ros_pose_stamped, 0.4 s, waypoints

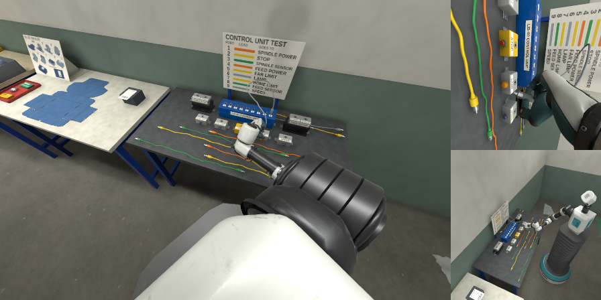R 322 -549 116, -36 -62 -70, 88 -47 -3, 3, tips 17 34 106, 18 59 108, 7 46 62, -10 44 55, -22 42 50. Base. Head -40 55. Camera 45 -52 730, 44 -37 -82, -65 -76 0
pose: {position: {x: 0.3216, y: -0.5487, z: 0.1161}, orientation: {x: 0.788, y: 0.478, z: -0.340, w: 0.187}}
gripper: {position: 0.0029}
thumb: {thumb_x: 0.0167, thumb_y: 0.0343, thumb_z: 0.1055}
index: {index_x: 0.0182, index_y: 0.0588, index_z: 0.1076}
middle: {middle_x: 0.0065, middle_y: 0.0456, middle_z: 0.0621}
ring: {ring_x: -0.0099, ring_y: 0.0436, ring_z: 0.0554}
little: {little_x: -0.0218, little_y: 0.0422, little_z: 0.0502}
base: {forward: 0.0000, left: 0.0000, turn_left: 0.000}
head: {pan: -0.707, tilt: 0.959}

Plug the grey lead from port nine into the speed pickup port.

pose: {position: {x: 0.2748, y: -0.6208, z: 0.1304}, orientation: {x: 0.738, y: 0.432, z: -0.448, w: 0.260}}
gripper: {position: 0.0000}
thumb: {thumb_x: 0.0189, thumb_y: 0.0446, thumb_z: 0.1003}
index: {index_x: 0.0204, index_y: 0.0480, index_z: 0.1017}
middle: {middle_x: 0.0065, middle_y: 0.0454, middle_z: 0.0614}
ring: {ring_x: -0.0101, ring_y: 0.0433, ring_z: 0.0553}
little: {little_x: -0.0216, little_y: 0.0420, little_z: 0.0504}
base: {forward: 0.0000, left: -0.0001, turn_left: 0.000}
head: {pan: -0.704, tilt: 0.959}
